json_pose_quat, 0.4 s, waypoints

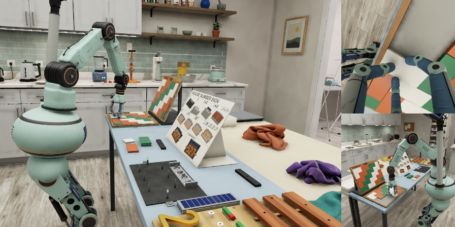R 321 330 837, -13 2 -99, 98 -12 -13, 33, tips 0 -15 142, 28 8 146, -28 9 146. Base. Camera -56 -1372 1232, 41 89 -21, 91 -41 3
{"arm": {"position": [0.321, 0.330, 0.837], "rotation": [0.053, -0.749, -0.660, 0.041], "gripper": 0.033, "thumb": [0.000, -0.015, 0.142], "index": [0.028, 0.008, 0.146], "middle": [-0.028, 0.009, 0.146]}, "base": [0.000, 0.000, 0.000]}

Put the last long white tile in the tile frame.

{"arm": {"position": [0.322, 0.327, 0.835], "gripper": 0.018, "thumb": [0.000, -0.016, 0.143], "index": [0.009, 0.005, 0.139], "middle": [-0.010, 0.005, 0.140]}}
